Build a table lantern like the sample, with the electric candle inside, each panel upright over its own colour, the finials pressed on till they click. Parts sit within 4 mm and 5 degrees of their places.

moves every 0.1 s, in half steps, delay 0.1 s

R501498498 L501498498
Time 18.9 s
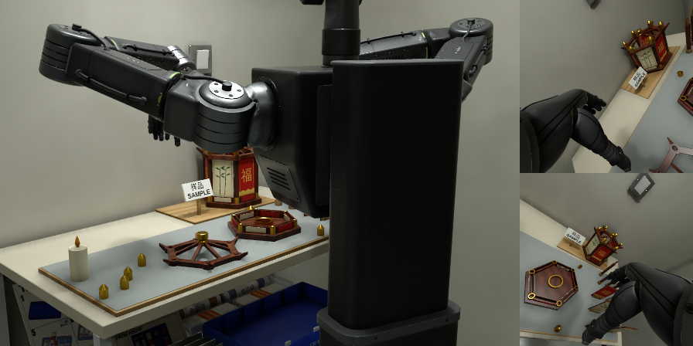C513 R531561623500600500458500591081t513490603i518589604m503590605r489590602l476588586e617506597 L445562606500600500542500409080t513510603i518411604m503410605r489410602l476412586e415511520

R501494498 L501494498
R501482498e498484501 L501482498e501484502
R501464498e498466501 L501464498e499468502
R501446498e498450501 L501446498e499450502
R501432496e498440499 L501432496e502442501
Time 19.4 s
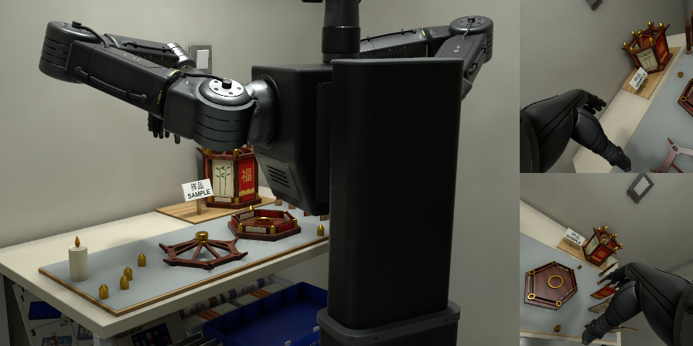C513 R531558623500600500458500591081t513490603i518589604m503590605r489590602l476588586e617502597 L445559606500600500542500409080t513510603i518411604m503410605r489410602l476412586e415506520

R501434496e498442499 L501434496e502442501
R501440498e498444499 L501440496e502444501
R501448498e498448501 L501446498e501448502
R501448498e498448501 L501448498e501450502
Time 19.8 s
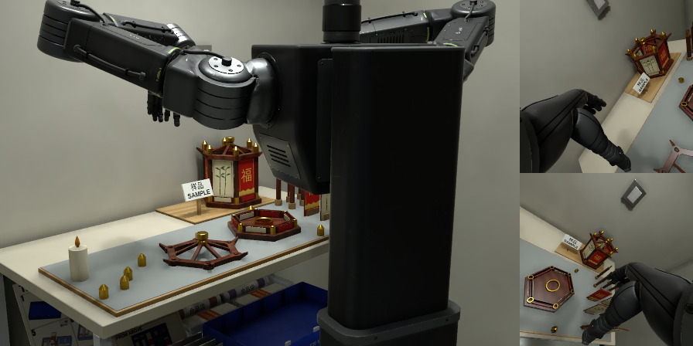C513 R531548623500600500458500591081t513490603i518589604m503590605r489590602l476588586e617493596 L445549606500600500543500410080t513510603i518411604m503410605r489410602l476412586e415497520

R501450498e499450502 L501450498e499450502
R501448498e499448502 L501450498e499450502
R501454496e497450503 L501454498e499450504
R501466496e497460503 L501468498e499462504
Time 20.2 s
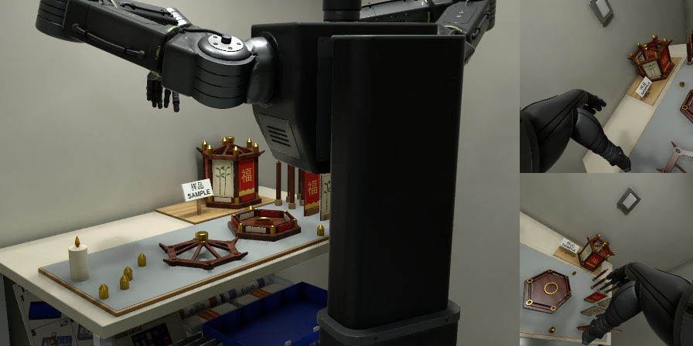C513 R531540623500600500458500591081t513490603i518589604m503590605r489590602l476588586e617485596 L445541606500600500542500409080t513510603i518411604m503410605r489410602l476412586e415489520

hold
R501494498
hold
hold
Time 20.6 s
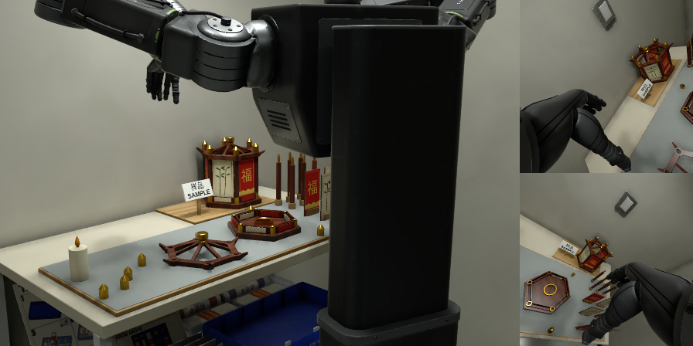C513 R531537623500600500458500591081t513490603i518589604m503590605r489590602l476588586e617482597 L445538606500600500542500409080t513510603i518411604m503410605r489410602l476412586e415486520

hold
L501496496
B500496502
B501486509
B501471518
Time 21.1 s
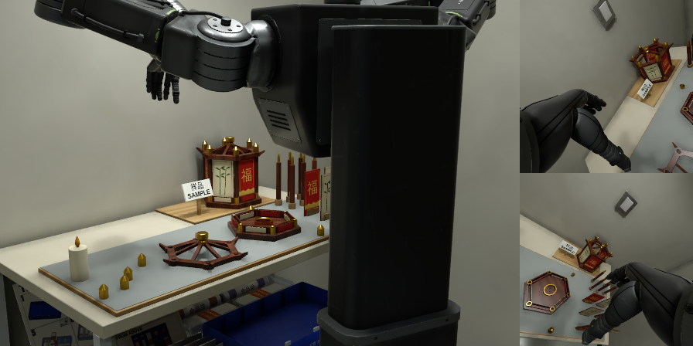C513 R531537623500600500457500590081t513490603i518589604m503590605r489590602l476588586e618482598 L445538606500600500543500410080t513510603i518411604m503410605r489410602l476412586e417486520

B502458526
B503449531
B503444534
B503443534
